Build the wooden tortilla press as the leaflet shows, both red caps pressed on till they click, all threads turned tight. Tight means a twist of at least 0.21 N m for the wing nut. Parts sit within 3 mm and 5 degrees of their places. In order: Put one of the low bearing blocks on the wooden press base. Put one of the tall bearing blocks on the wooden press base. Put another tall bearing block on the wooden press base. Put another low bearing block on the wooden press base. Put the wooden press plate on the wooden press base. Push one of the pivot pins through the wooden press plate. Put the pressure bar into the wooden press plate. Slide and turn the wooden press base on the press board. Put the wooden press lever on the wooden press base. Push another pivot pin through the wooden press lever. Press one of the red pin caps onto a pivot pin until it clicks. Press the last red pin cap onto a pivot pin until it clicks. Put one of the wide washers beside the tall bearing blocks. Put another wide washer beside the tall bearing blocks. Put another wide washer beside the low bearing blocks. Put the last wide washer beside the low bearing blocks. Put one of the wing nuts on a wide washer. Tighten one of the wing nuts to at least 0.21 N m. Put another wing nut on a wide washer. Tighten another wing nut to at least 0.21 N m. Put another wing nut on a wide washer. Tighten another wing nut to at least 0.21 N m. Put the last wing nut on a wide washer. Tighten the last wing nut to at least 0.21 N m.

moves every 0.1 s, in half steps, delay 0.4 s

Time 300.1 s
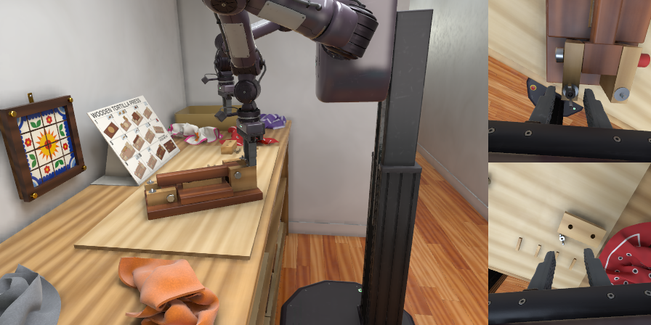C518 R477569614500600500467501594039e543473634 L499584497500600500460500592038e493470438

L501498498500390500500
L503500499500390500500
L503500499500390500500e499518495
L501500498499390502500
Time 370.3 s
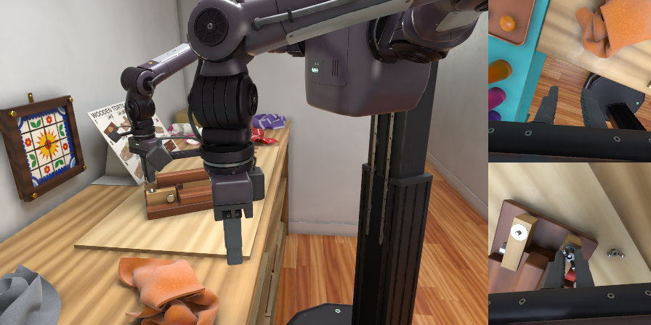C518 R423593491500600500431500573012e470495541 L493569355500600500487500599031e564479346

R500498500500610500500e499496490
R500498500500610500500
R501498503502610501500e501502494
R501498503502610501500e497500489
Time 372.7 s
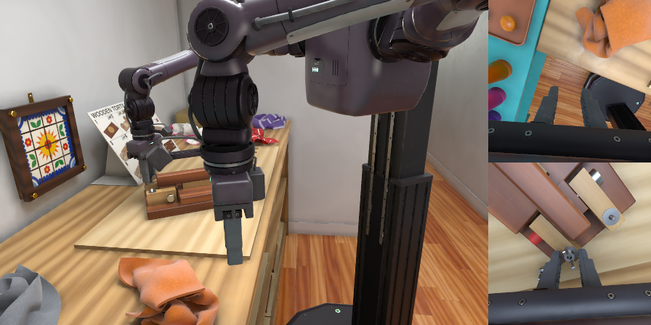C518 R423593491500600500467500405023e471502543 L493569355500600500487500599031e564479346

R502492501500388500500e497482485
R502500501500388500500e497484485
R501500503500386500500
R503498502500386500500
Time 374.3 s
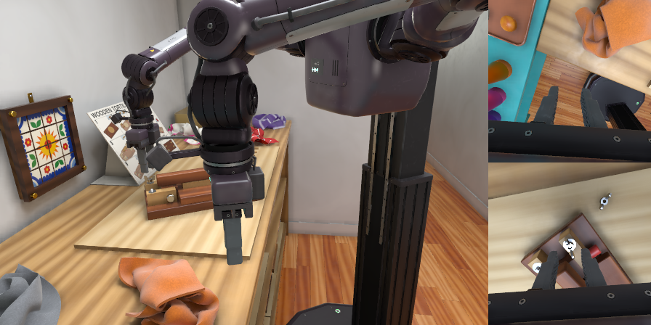C518 R423585491500600500514500599031e471483540 L493569355500600500487500599031e564479346

R503498502500388500500e499502495
R502498501500386500500e498512496
R502498501500386500500
R502500501500388500500e498502492
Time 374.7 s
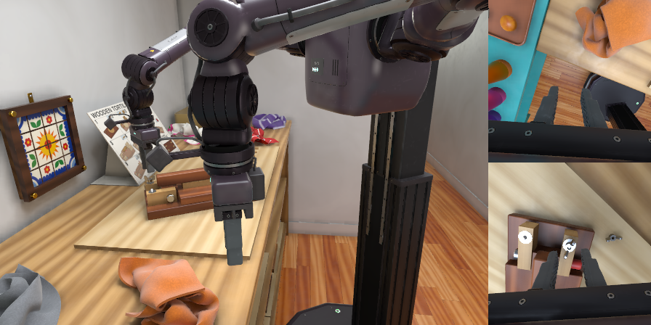C518 R423585491500600500434500575031e471483540 L493569355500600500487500599031e564479346

R502498501500390500500
R502502504500406500500
R502506501500426500500
R502530501500460500500
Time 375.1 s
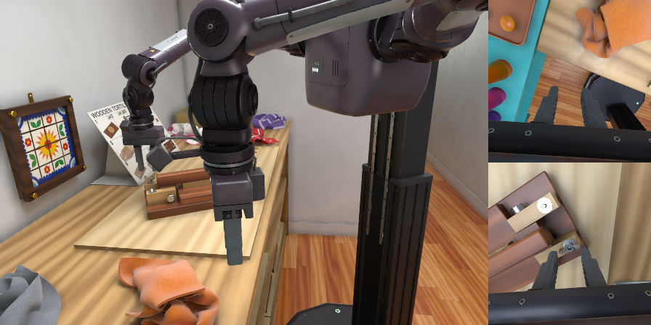C518 R423585491500600500400500499031e471483540 L493569355500600500487500599031e564479346

R502550501500488500469
R503538502
hold
R503498502
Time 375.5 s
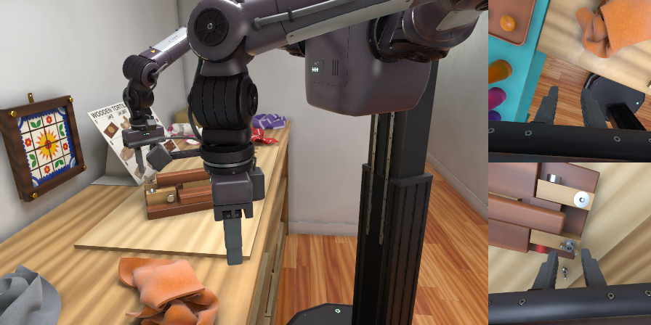C518 R423585491500600500421500438031e471482539 L493569355500600500487500599031e564479346

hold
hold
hold
hold
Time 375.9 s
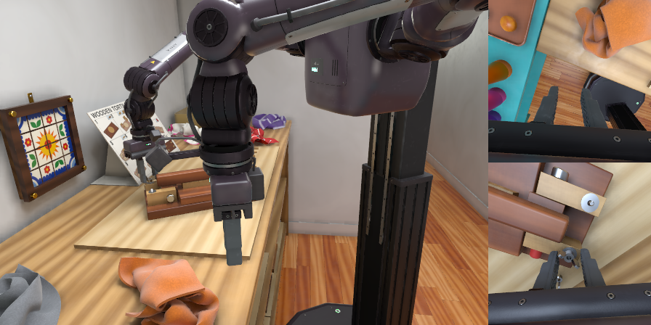C518 R423593491500600500429501430022e470485537 L493569355500600500487500599031e564479346

R502498501500546500500
R502498501500592500500
R502498501500608500500
R502498501500610500500
R502498501500610500500
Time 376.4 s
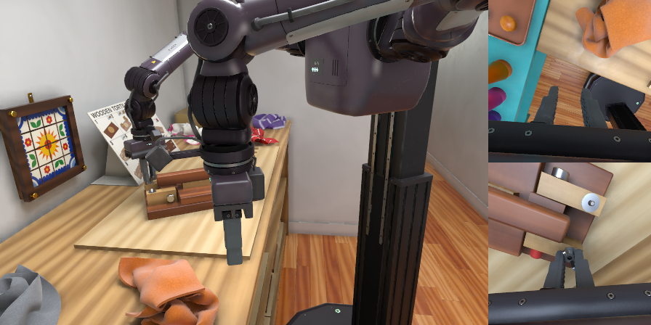C518 R423593491500600500429500430012e470485537 L493569355500600500487500599031e564479346

R502498501500610500500
R502498501499610502500
R502498501499610502500
R502498501500610500500
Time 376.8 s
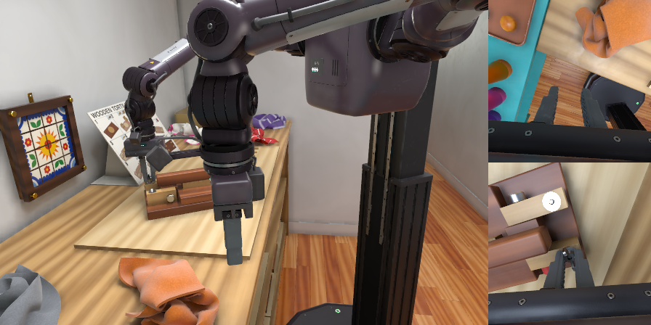C518 R423593491500600500401500487012e470490540 L493569355500600500487500599031e564479346

R502498501500610500500
R502498501499610502500e499514497
R502498501499610502500e499498495
R502498501500610500500
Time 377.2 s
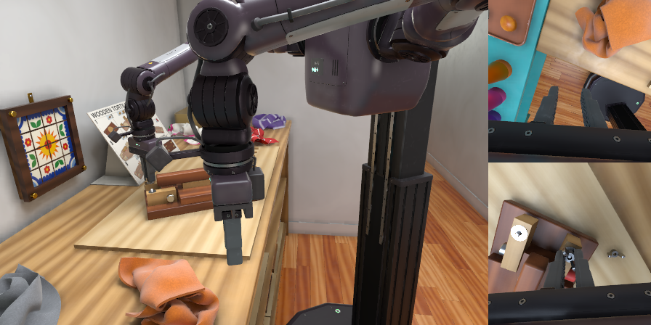C518 R423593491500600500431500573012e470496541 L493569355500600500487500599031e564479346

R502498501500610500500e497502489
R502498501500610500500
R502498501499610502500e495500493
R502498501499610502500
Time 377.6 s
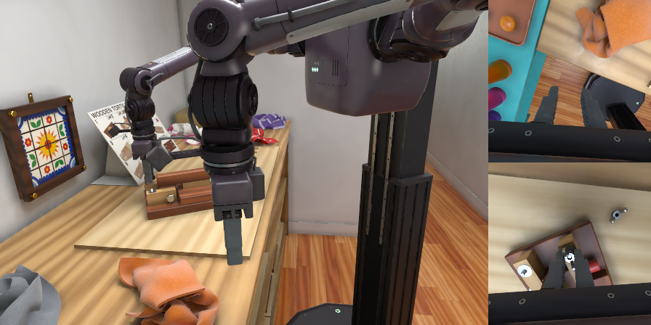C518 R423593491500600500508500600012e471498542 L493569355500600500487500599031e564479346

R502498501500610500500e500500493
R502498501500610500500e497498489
R502498501500610500500e497498489
R502498501500610500500e500504493
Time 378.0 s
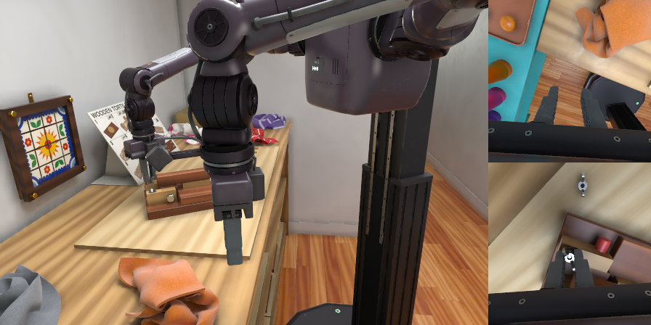C518 R423593491500600500572500569012e471498542 L493569355500600500487500599031e564479346

R502498501500610500500e498502492
R502498501500610500500e500502493
R502498501500610500500e497498489
R502498501500610500500
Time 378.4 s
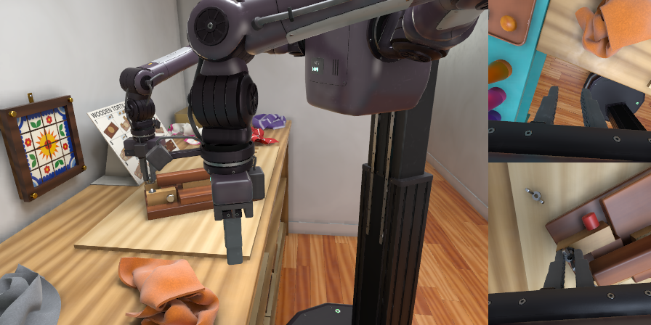C518 R423593491500600500598500482012e471498542 L493569355500600500487500599031e564479346

R502498501500610500500
R502498501500612500500
R502498501500604500511e500514496
R502498501500564500500
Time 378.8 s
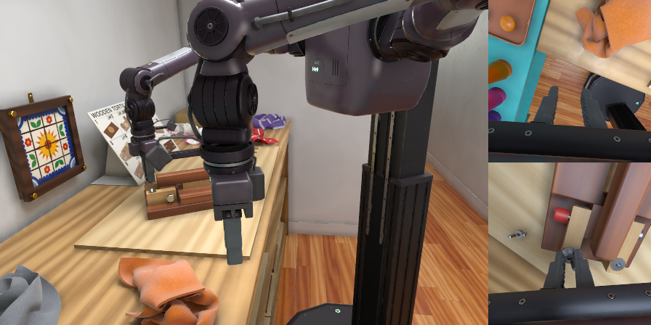C518 R423593491500600500553500415012e471498542 L493569355500600500487500599031e564479346

hold
hold
R503496502500492500500
R503484502500452500500e499482495
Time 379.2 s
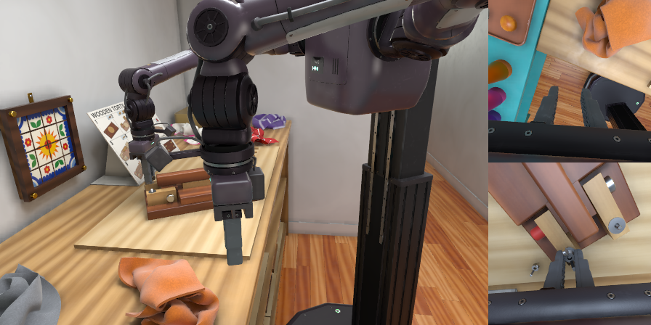C518 R423593491500600500483500401012e471502543 L493569355500600500487500599031e564479346

R503470502500410500500e496454491
R502462501499390502500e496438491
R502462501500386500508e497450489
R503478502500388500500e498468487
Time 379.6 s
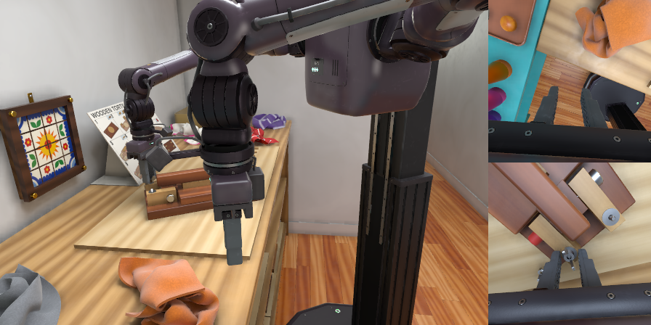C518 R423593491500600500467500406023e471502543 L493569355500600500487500599031e564479346

R503494502500388500500e498476487
R501498503502386501500
R502498501502386501500
R502498501500386500500
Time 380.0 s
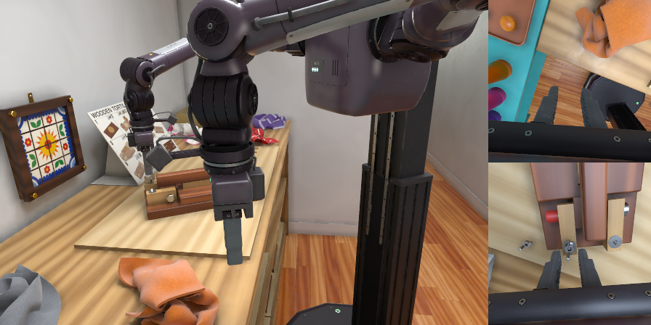C518 R423586491500600500541500409023e471491543 L493569355500600500487500599031e564479346

R503498502500388500500
R502498501500388500500
R503498502500388500500e498504492
R502498501500386500500
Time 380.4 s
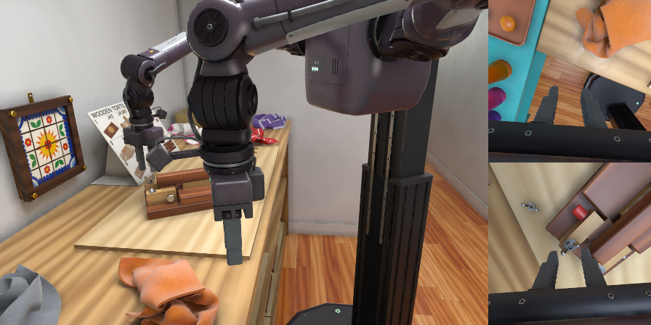C518 R423585491500600500596500472031e471486541 L493569355500600500487500599031e564479346

R502500504500386500500e498504492
R502498501499386502500e499504495
R503500502500388500500
R502498501500388500500e498502492
